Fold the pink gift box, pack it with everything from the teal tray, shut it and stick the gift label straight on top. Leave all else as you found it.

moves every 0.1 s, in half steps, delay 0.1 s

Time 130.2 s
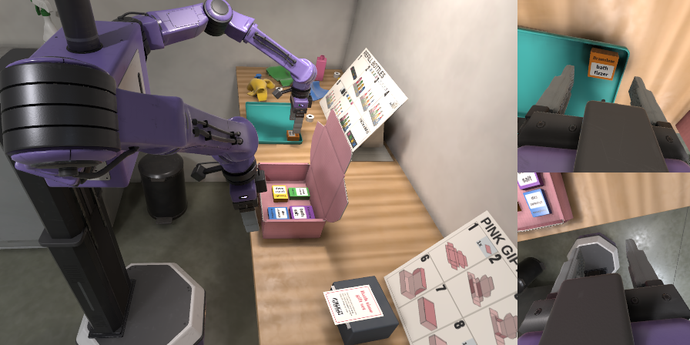C541 R506646377522598502507500400060e458545317 L547680523500600500505500400080e472588531

hold
L500500500500500500500
hold
hold
L500518503500500500475
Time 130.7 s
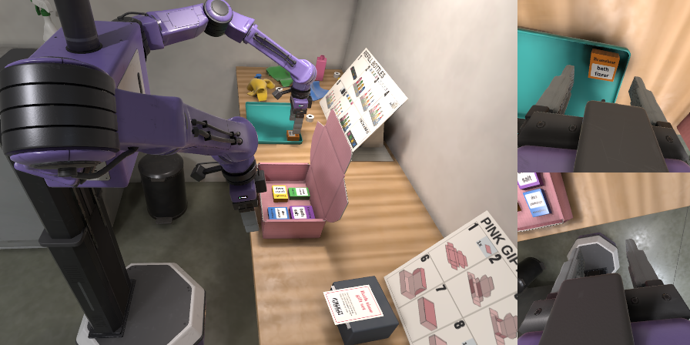C541 R506646377522598502507500400060e458545317 L547680523500600500505500400080e472588531

L500538503
L501554504498500501500
L501556504
L501548502
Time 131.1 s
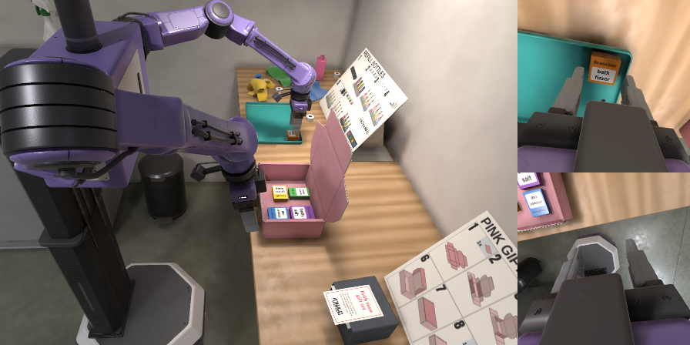C541 R506646377522598502507500400060e458545317 L547684523500600500505500400055e473590530

L500534500
hold
hold
L500502500
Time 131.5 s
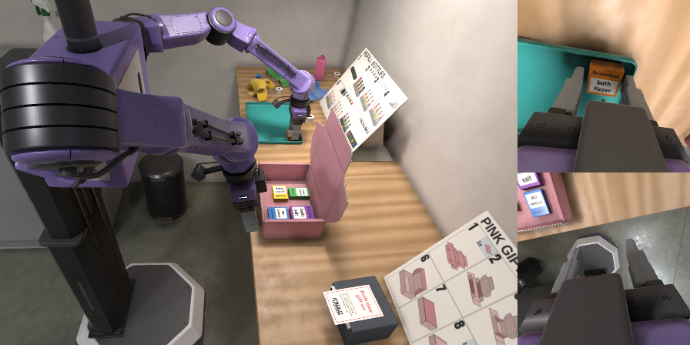C541 R506646377522598502507500400060e458545317 L548690523499600500505500400055e475594528

L500502500502500499460
L500502500500500500460
L500500500500500500490
L500500500500500500490
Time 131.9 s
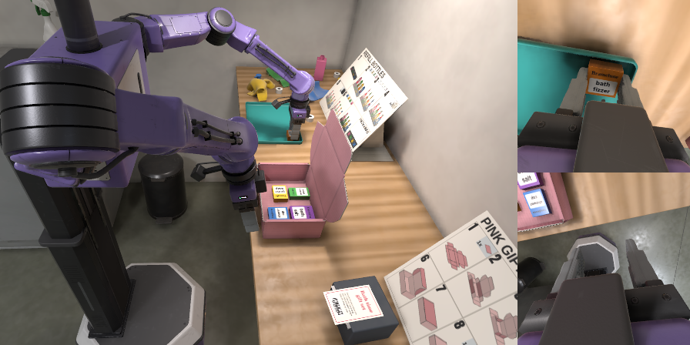C541 R506646377522598502507500400060e458545317 L547690523500600500505500400044e475594528

L500496500500500500490
L500478500
L500454497
L497432487e484462519
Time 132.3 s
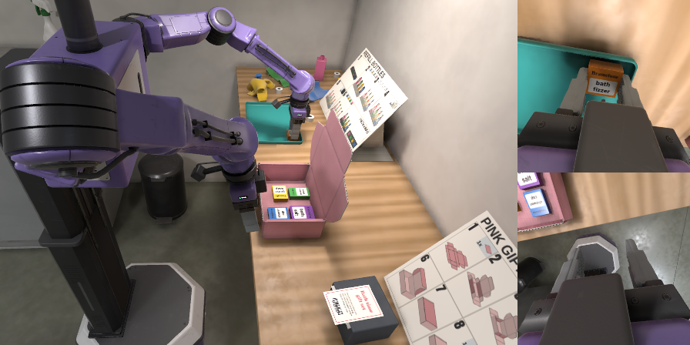C541 R506646377522598502507500400060e458545317 L548689523500600500505500400044e475594528

L491418474
L485408458
L483408449500500500500
L485430458
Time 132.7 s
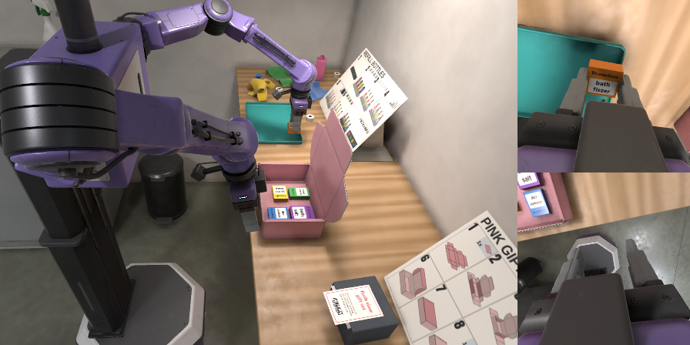C541 R506646377522598502507500400060e457545317 L546677520500600500505500400044e472587531

L489456472
L494482487
hold
hold
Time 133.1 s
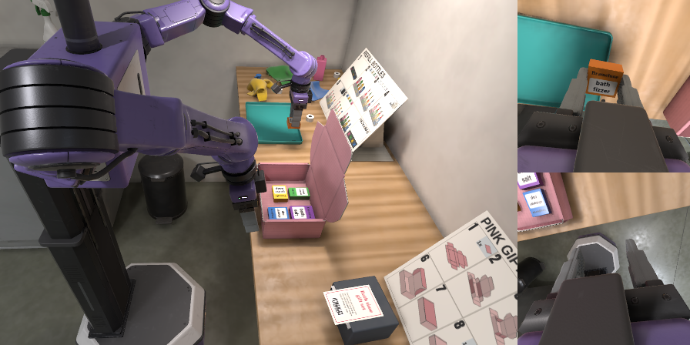C541 R506646377522598502507500400060e457545317 L545670515500600500506500400044e470581532

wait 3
L502498499
L502498499
hold
hold
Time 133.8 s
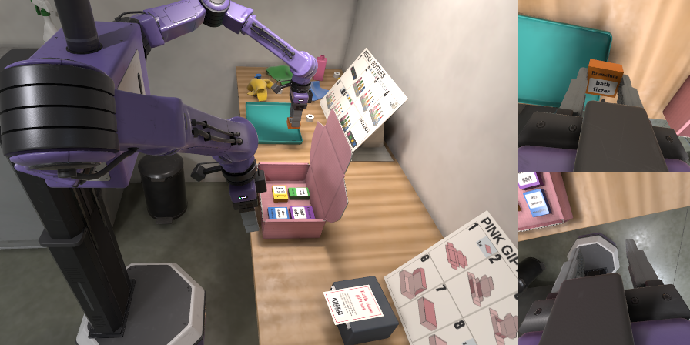C541 R506646377522598502507500400060e457545317 L545670515500600500506500400044e470581532

L477488451500498500500e493484504
L455478404e491470502
L436468360500496500500
L429464343
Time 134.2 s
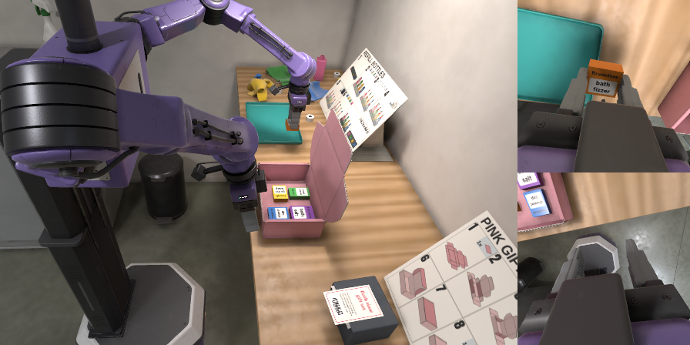C541 R506646377522598502507500400060e458545317 L542669508500600500506500400044e470579532

L435468332e516452463
L447476327e531462444
L465486323498498501500e544468423
L478492319e555478404
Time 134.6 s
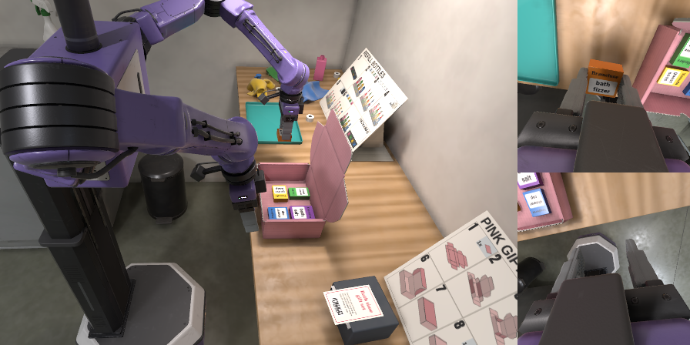C541 R506646377522598502507500400060e458545317 L533664483500600500507500400044e471572528

L486496314e558486390
L492502318e558498380
L493524338e552514388
L493556369e545534401
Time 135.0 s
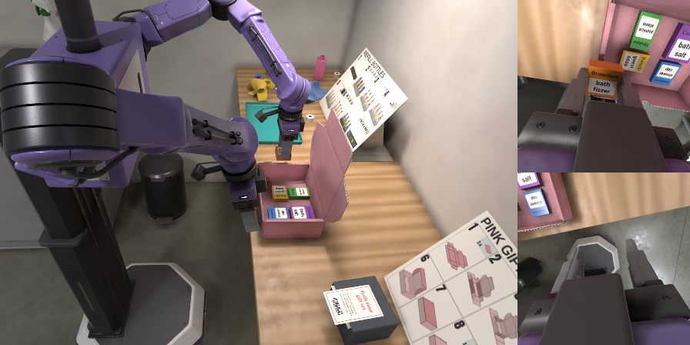C541 R506646377522598502507500400060e458545317 L531664457500600500508500400044e480569513

L495596415e539558425
L497622453e533576446
L499614483
L499586496
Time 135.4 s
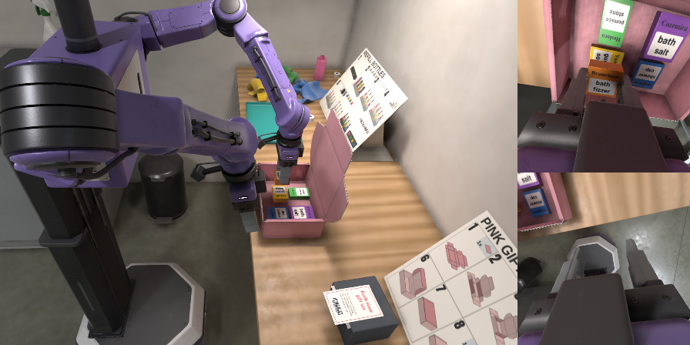C541 R506646377522598502507500400060e458545317 L530677443499600500508500400044e486576500

L500552500
L500528503
hold
L501506502
